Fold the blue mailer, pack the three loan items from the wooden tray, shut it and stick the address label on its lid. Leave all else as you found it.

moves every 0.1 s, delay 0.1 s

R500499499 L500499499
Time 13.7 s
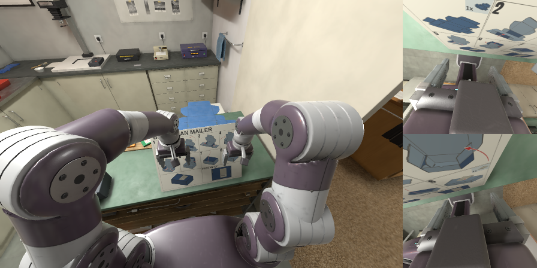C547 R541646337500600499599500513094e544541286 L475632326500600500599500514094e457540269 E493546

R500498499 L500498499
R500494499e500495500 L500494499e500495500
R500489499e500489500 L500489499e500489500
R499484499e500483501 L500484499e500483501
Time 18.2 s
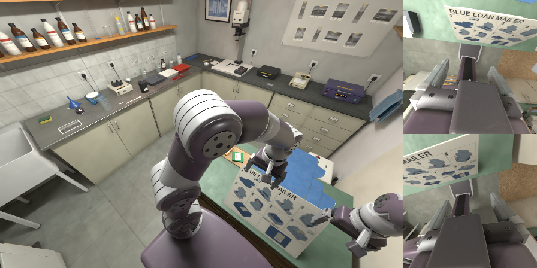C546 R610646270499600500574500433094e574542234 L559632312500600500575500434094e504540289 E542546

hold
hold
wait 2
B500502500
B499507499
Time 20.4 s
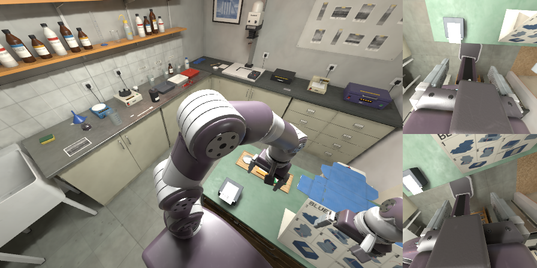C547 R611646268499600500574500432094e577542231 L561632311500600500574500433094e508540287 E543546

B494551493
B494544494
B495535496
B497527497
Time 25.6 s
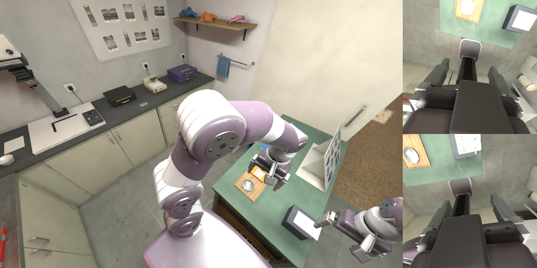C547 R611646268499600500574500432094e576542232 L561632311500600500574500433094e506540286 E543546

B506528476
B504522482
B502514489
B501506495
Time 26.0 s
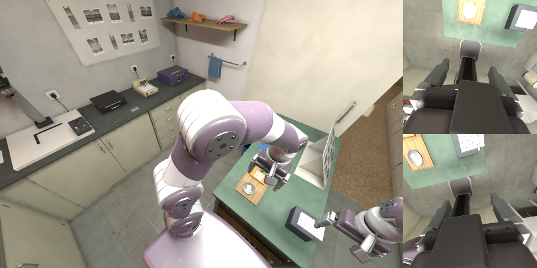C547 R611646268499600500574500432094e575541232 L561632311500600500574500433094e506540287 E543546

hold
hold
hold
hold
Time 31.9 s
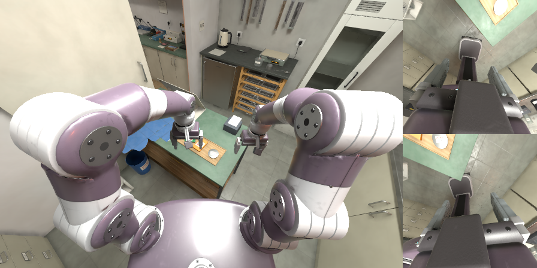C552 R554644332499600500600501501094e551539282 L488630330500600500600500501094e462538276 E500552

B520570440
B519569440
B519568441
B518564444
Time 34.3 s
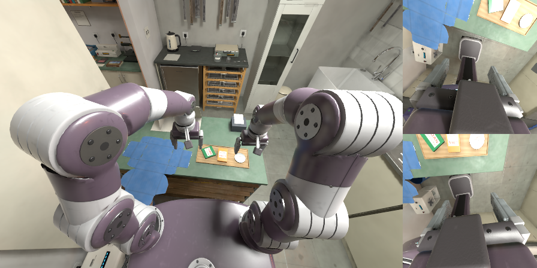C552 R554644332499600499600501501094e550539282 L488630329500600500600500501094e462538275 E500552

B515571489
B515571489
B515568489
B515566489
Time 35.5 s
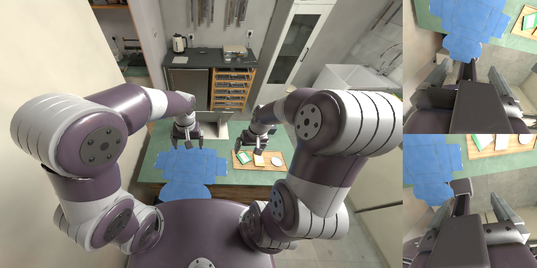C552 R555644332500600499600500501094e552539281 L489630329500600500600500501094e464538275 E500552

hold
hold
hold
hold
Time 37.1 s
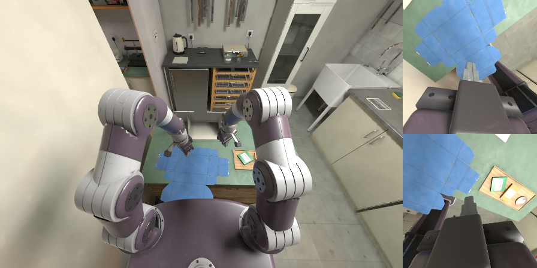C552 R534673361505600507577492563000e539560314 L483669341514599503562493422000e466554302 E500552

R473535536504474498500 L491549513505533496500
R472535536504474498500 L491548513506533496500
R472535535504474498500 L491548512506533496500
R473534534504475498500 L491545511505531496500
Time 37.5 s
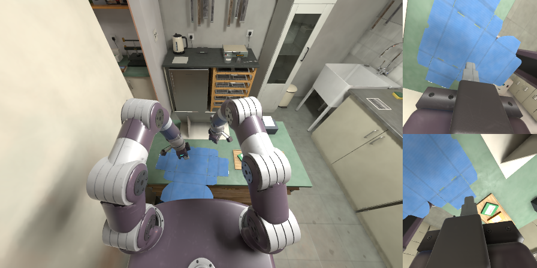C552 R523688375505599512549487586000e532577324 L480689347521598500519496402000e463571315 E500552

R474533533504476498500 L494529506504520497500
R477529529503478498500 L497510502
R485519518503485499500 L500500500501501500500
R493508508503492500500
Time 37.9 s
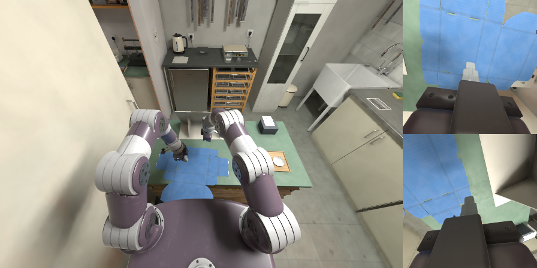C552 R512702388503599517517483597000e526596331 L478702350524597497490500401000e461584320 E500552

R497502503502497500500 L501499498
hold
hold
R501499499
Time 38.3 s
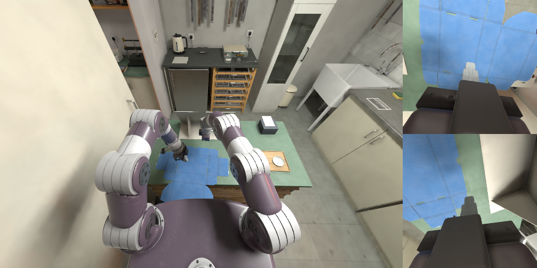C552 R510705392502598519510481598000e525600332 L478702350524597497490500401000e460584321 E500552

hold
hold
hold
R500498498 L501498498
R501498498 L501498498
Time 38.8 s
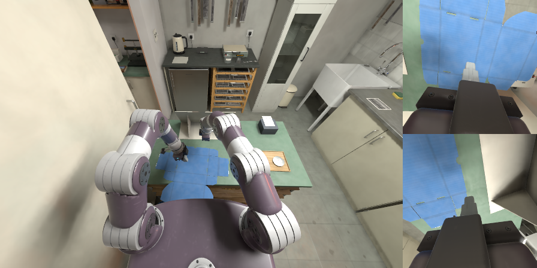C552 R510705391502598519510481598000e525600332 L478702350524597497490500401000e461584321 E500552

R501498498
hold
hold
hold
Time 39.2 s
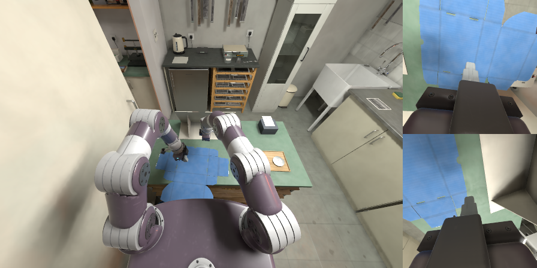C552 R510704391502598519510481598000e525599332 L478702350524597497490500401000e461583320 E500552

R500515504 L507515498499500494500
R501531510 L515532498498500487500
R501540512 L517540499497500484500
R501541511 L516540500497499485500
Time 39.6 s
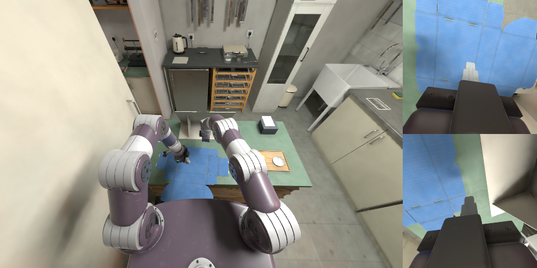C552 R510713394502598519510481598000e525607334 L482710350535594495490498401000e460591323 E500552

R501541506 L514541498498499489500
R501538502 L511540497
R501529500 L506530497501500498500
R501519499 L503519498
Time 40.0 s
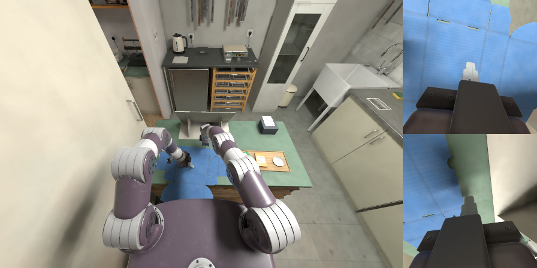C552 R510729396502598518510482598000e526628333 L487728349546588492490496401000e458611325 E500552

L501509499
R500502499
hold
hold
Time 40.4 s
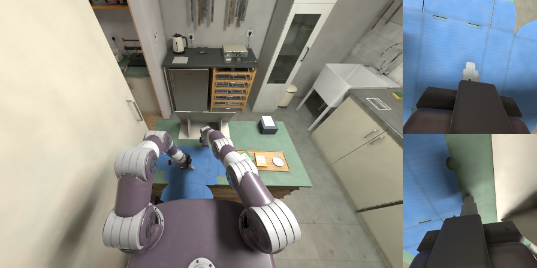C552 R510733397502598519510481598000e526636332 L487731349547588492490497401000e458616326 E500552

R501500498
R501502498
hold
hold
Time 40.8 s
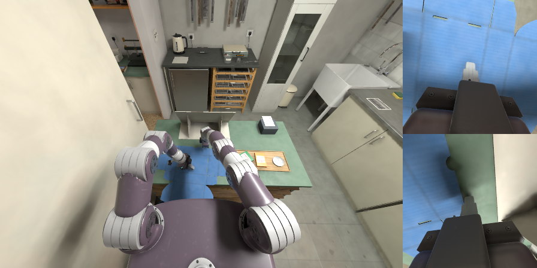C552 R510734397502598519510481598000e526637331 L487731349546588492490497401000e458616326 E500552

hold
hold
R500500498
R500502498
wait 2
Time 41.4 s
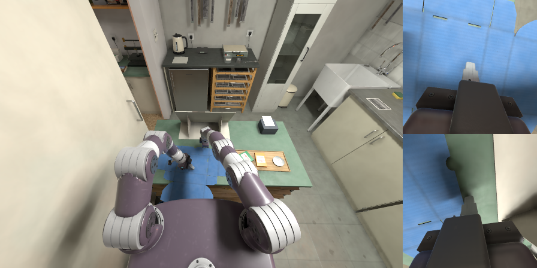C552 R510734397502598519510481598000e526638331 L487731349546588493490497401000e458616326 E500552

hold
R500500497 L500501499
R500499495 L500502499
R500499493 L500503499
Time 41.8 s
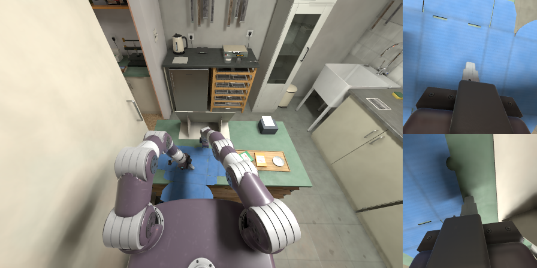C552 R510734397502598519510481598000e526638331 L487731349547588492490497401000e458617326 E500552

R500499493
R500499493
R499499493
R499499493
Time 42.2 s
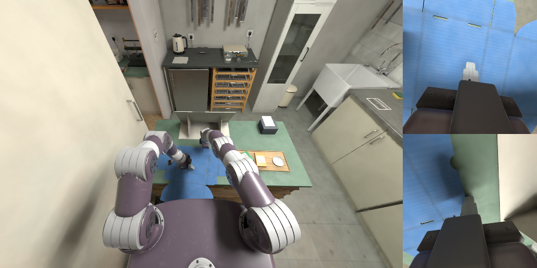C552 R510734395502598520510480597000e526634332 L487731349547588492490497401000e458617326 E500552

R499499494
R499496495
R499492495
R499487495
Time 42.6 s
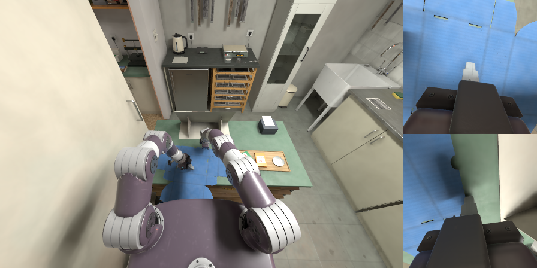C552 R510733394502598520510480597000e525631332 L487731349547588492490496401000e458616326 E500552

R498484493
R498481489
R498480488
R499490499
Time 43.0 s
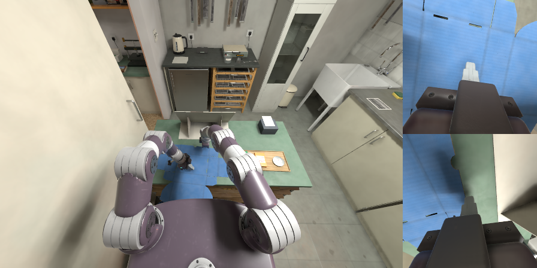C552 R510726392502598521510479597000e525623333 L486731349546588492490496401000e458616326 E500552

R500505513 L501503501
R501519515
R502526506
R501518495
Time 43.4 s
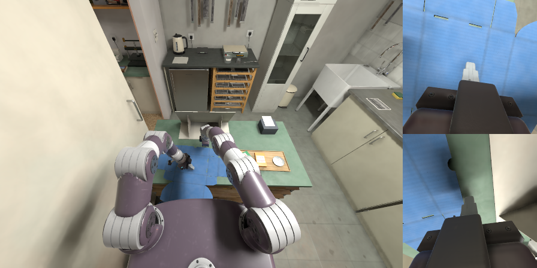C552 R510730396502598519510481598000e526629333 L487731349547588492490497401000e458617326 E500552

R499506490
R498495492
R499492493
R499489493
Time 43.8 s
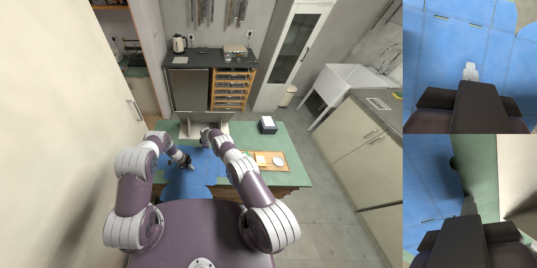C552 R510732394502598520510480597000e525631332 L487731349546588492490496401000e458617326 E500552

R499487493
R499485491
R499483489
R498483487
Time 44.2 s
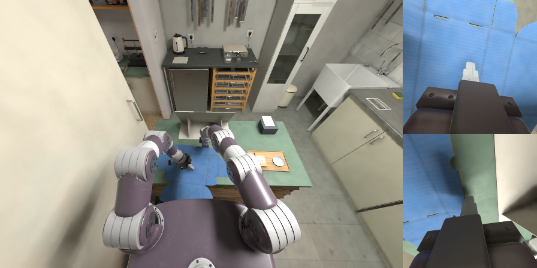C552 R510727392502598520510480597000e525623333 L487731349546588492490496401000e458617326 E500552

R498486484
R498488481
R498491479
R499495478
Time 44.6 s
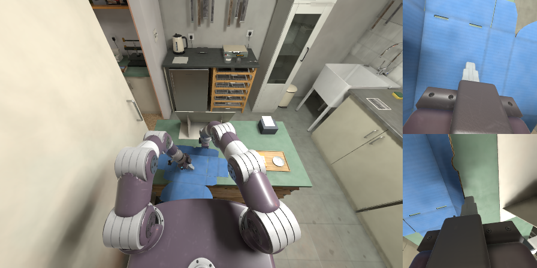C552 R509721387502598520510480597000e524612332 L487731349546588492490496401000e458617326 E500552

R499498476
R499503474
R500508472
R500512472
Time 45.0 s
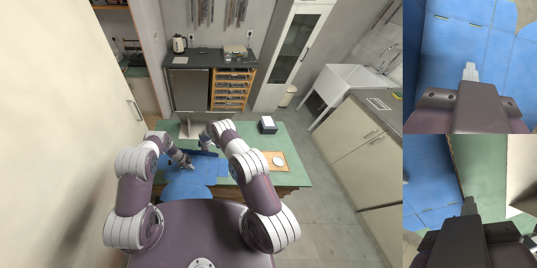C552 R509720378502598520510480597000e522605331 L487731350547588492490497401000e458617327 E500552

R500514473
R500518476
R501520481
R501514488
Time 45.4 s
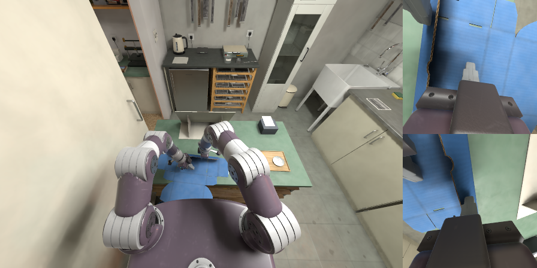C552 R508725369501598520510480597000e520606328 L487731350547588492490497401000e458617327 E500552

R502510492
hold
hold
hold
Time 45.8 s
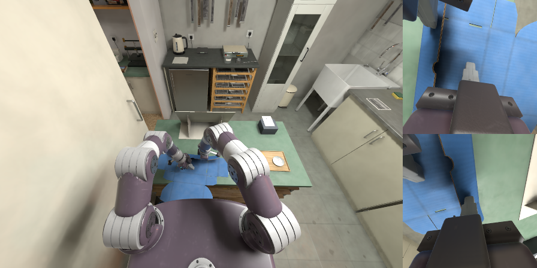C552 R508726368502598520510480597000e520607328 L487731350547588492490497401000e458617327 E500552

hold
hold
hold
hold
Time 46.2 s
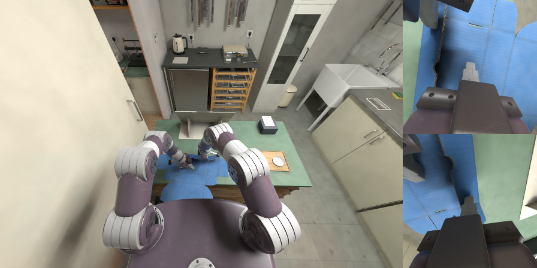C552 R508726368502598520510480597000e520607328 L487731350547588492490497401000e458617327 E500552

hold
hold
hold
hold
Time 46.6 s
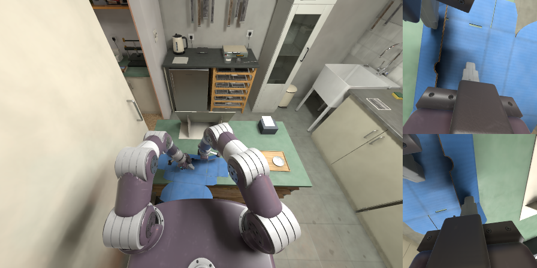C552 R508726368502598520510480597000e520607328 L487731350547588492490497401000e458617327 E500552

hold
hold
hold
R505488501
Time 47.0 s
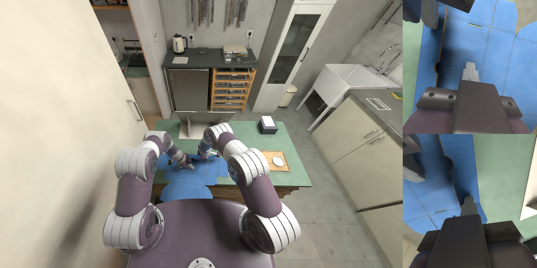C552 R508726368502598520510480597000e520607328 L487731350547588492490497401000e458617327 E500552

R508470506
R514462513
R520466516 L501499501501500500540
R526479519497500500500 L499481504501500500540
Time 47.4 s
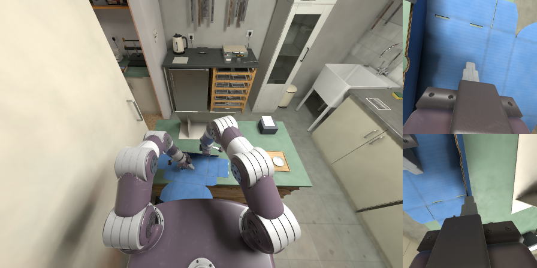C552 R512715372502598519510481598000e522599328 L487731350547588492490497401000e458617327 E500552

R530493520494500501500 L496460509500500500540
R532500520492500501500 L491449516500500500526
R530501518493500500500 L487453523500500501500
R518500511496500500500 L486470535501500506500
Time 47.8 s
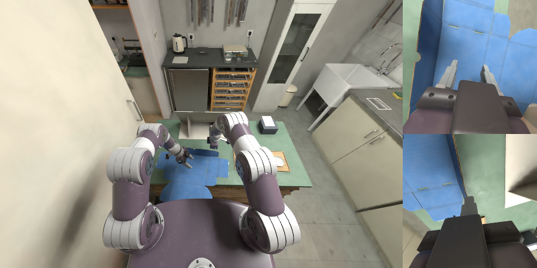C552 R524712380501599511510489599000e531597332 L484716354547588493490498401057e456605325 E500552

L486488545502499511500
R501499500 L486499550503499515500
L488505548503499515500
L496521533502499510500
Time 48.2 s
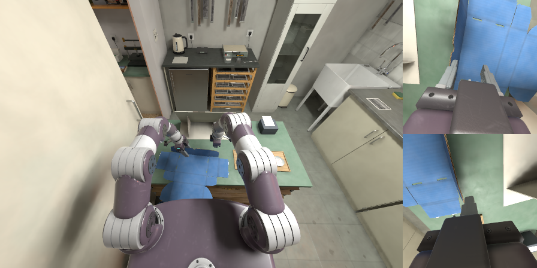C552 R527712382501600508510492599000e535600334 L479711373532595496491499400057e457603330 E500552

L503535516502499505468
L504528501
L501511493
hold
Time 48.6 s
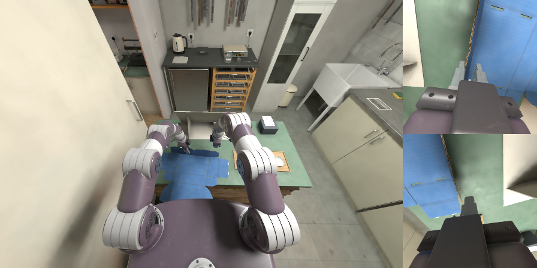C552 R527712382501600508510492599000e535600333 L479722379526596497492500400025e460615332 E500552

L500499496
R500500499
L500500499500500500476
hold
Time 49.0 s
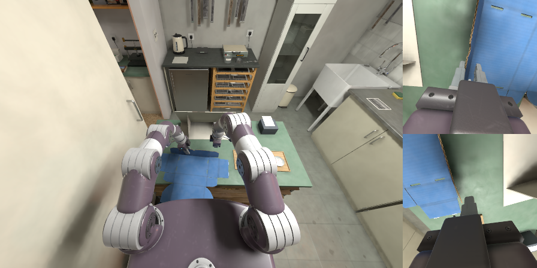C552 R527712382501600508510491599000e535600334 L479722378526597498492500400025e460614332 E500552

hold
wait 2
L500501499
L500502499
hold
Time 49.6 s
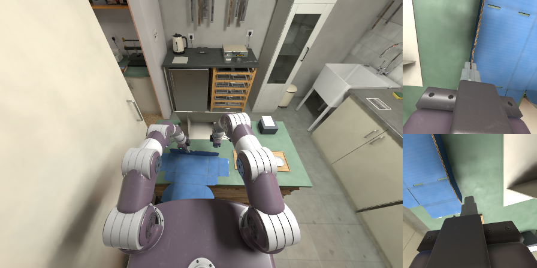C552 R527712382501600508510491599000e535600334 L479722378526597498492500400003e460615333 E500552

hold
hold
hold
R499500500
hold
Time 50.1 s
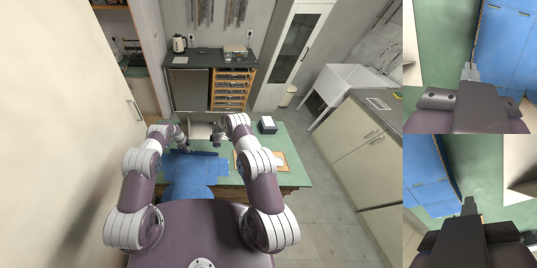C552 R527712382501600508510491599000e535600334 L479722379526597498492500400003e460615333 E500552

hold
hold
R497521502500499500500
R495542501500498500500
R500542487499498500500
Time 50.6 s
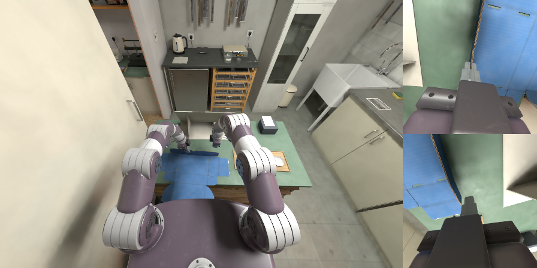C552 R526715383501600508510492599000e534604335 L479722379526597498492500400003e460615333 E500552

R504529472499499500500
R496514460496500501500
R482505455493500501500
R465500466
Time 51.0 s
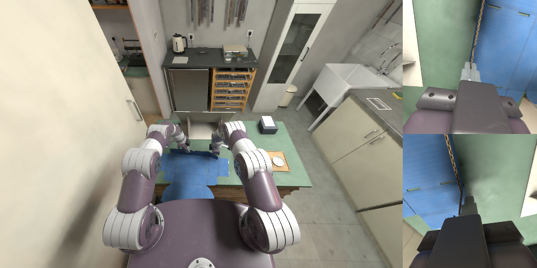C552 R525729373500600505508495600000e533611334 L478722378526597498491500400003e459615333 E500552

R453500483
R451499507499500500500
R457499523
R474498519
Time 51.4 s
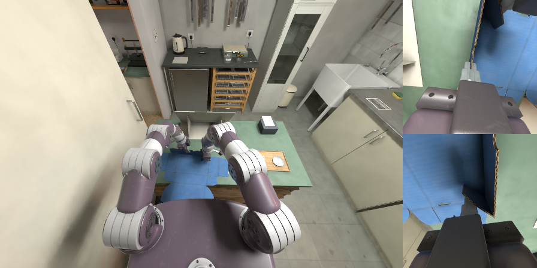C552 R509729366501600501508499600000e522612332 L479722379526597498491500400003e460615333 E500552

R491497506
R499484498
R500470493
R500463490
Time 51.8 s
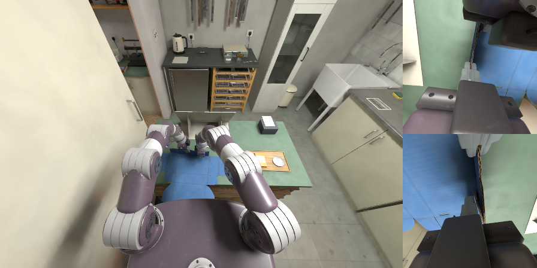C552 R502727370501600500508500600000e519614330 L479722379526597498492500400003e460615333 E500552

R503464488500502500500
R516477480499516500500
R531492471499530500500
R538501466499538501500
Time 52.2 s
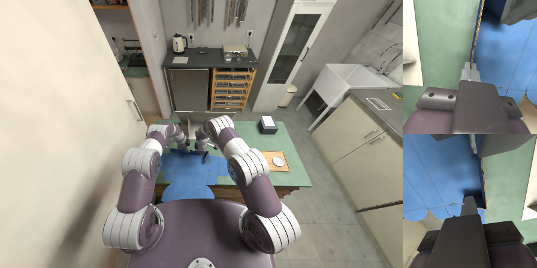C552 R504714365500600501517499599000e520598328 L479722379526597498492501400003e460615333 E500552

R538504465500540500500
R535507465500540500500
R530509465500540500500
R526512466499540499500
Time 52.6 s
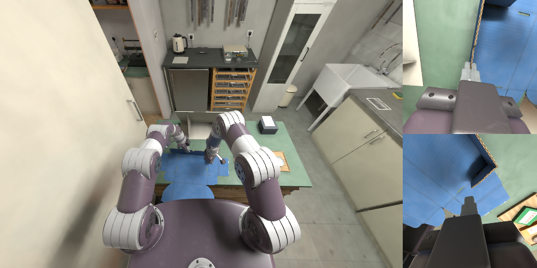C552 R519715351500600501567499574000e527592327 L478722379526597498492500400003e460615333 E500552

R523515467499540498500
R520517467500539499500
R518518468501538499500
R514526474501531499500
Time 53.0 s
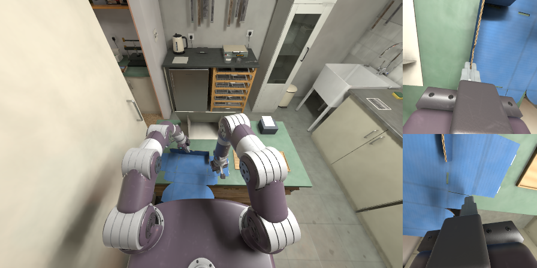C552 R529721337502600500597499526000e532595325 L479722379526597498492500400003e460615333 E500552

R510533481500521499500
R505528489500511499500 L501502498
R502518495500504500500
R500508499
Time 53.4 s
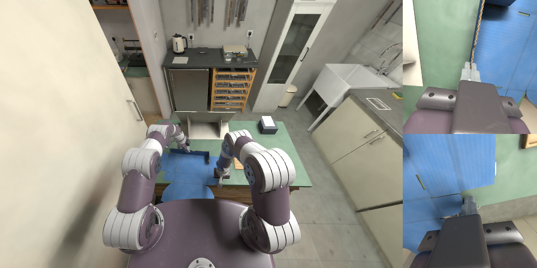C552 R533733330503600500600497492000e535607317 L478722379526597498492500400003e460615333 E500552

hold
hold
R497503497500501500500
R494500496
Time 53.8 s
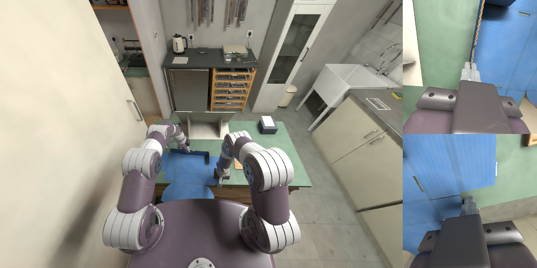C552 R533734330502600500600498492000e535607319 L479722379526597498492501400003e460615334 E500552

R491500496500501500500
R491500498
R493500498
R493500499
